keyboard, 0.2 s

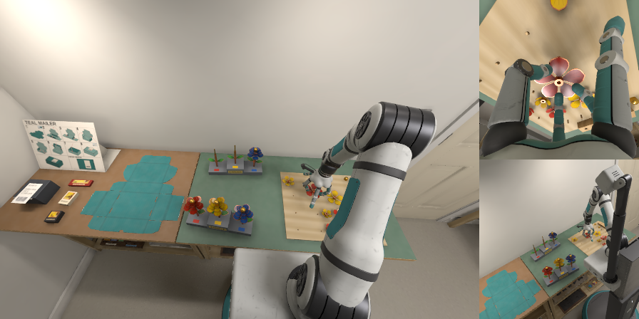R 389 818 484, 0 100 0, 100 0 -7, 48, tips 0 -31 147, 97 -32 142, 19 26 147, -20 26 147, -97 -32 142. Base. Camera 895, 0 76 65, 100 0 0

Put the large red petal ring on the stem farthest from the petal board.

> a39 r23 w14 x15
